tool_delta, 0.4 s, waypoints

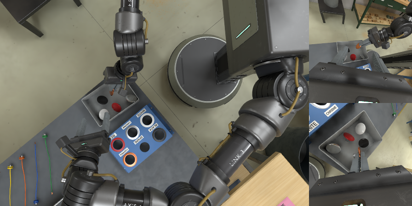R -165 835 106, -44 83 -34, -87 -49 -7, 4. L -191 684 -17, -1 65 76, 95 -24 22, 73. Camera 940, 0 100 5, 100 0 0

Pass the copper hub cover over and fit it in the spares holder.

R499518489490525477496 L513492533493498501485
